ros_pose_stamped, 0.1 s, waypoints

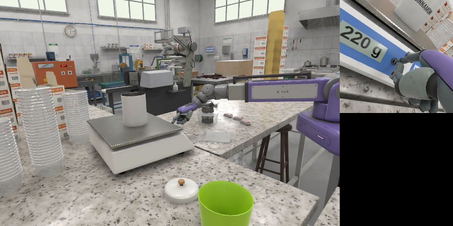R 707 -101 971, 24 9 -97, 91 33 26, 0, tips 33 78 94, 29 110 116, 6 29 74, -8 26 68, -19 29 65. Camera 683 921 1326, 8 -96 -26, -100 -7 -3
pose: {position: {x: 0.7070, y: -0.1012, z: 0.9706}, orientation: {x: 0.568, y: 0.813, z: 0.106, w: 0.075}}
gripper: {position: 0.0000}
thumb: {thumb_x: 0.0329, thumb_y: 0.0782, thumb_z: 0.0941}
index: {index_x: 0.0289, index_y: 0.1101, index_z: 0.1157}
middle: {middle_x: 0.0056, middle_y: 0.0290, middle_z: 0.0742}
ring: {ring_x: -0.0084, ring_y: 0.0264, ring_z: 0.0684}
little: {little_x: -0.0195, little_y: 0.0286, little_z: 0.0649}

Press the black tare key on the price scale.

pose: {position: {x: 0.7141, y: -0.0952, z: 0.9638}, orientation: {x: 0.568, y: 0.813, z: 0.107, w: 0.076}}
thumb: {thumb_x: 0.0329, thumb_y: 0.0781, thumb_z: 0.0941}
index: {index_x: 0.0290, index_y: 0.1099, index_z: 0.1158}
middle: {middle_x: 0.0052, middle_y: 0.0286, middle_z: 0.0744}
ring: {ring_x: -0.0088, ring_y: 0.0263, ring_z: 0.0684}
little: {little_x: -0.0185, little_y: 0.0288, little_z: 0.0646}
